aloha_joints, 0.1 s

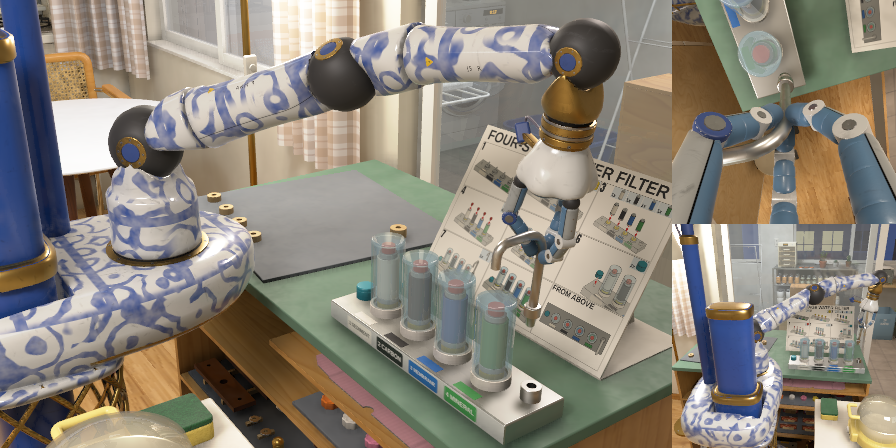R joints 47 66 -64 33 62 106 -28, 365 -512 252, 6 18 -98, 68 -73 -9, 5, tips 0 -10 145, 9 5 146, -10 6 146. Torso joints 535. Base. Camera -338 -1121 659, 51 77 -38, 83 -55 -1
[0.829, 1.150, -1.113, 0.572, 1.073, 1.858, -0.493, 0.03, 0.000, -0.010, 0.145, 0.009, 0.005, 0.146, -0.010, 0.006, 0.146, 0.535, 0.000, 0.000, 0.000]

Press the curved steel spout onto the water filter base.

[0.778, 1.180, -1.100, 0.705, 1.060, 1.745, -0.560, 0.29, 0.000, 0.021, 0.122, -0.028, -0.016, 0.108, 0.028, -0.017, 0.107, 0.535, 0.000, 0.000, 0.000]
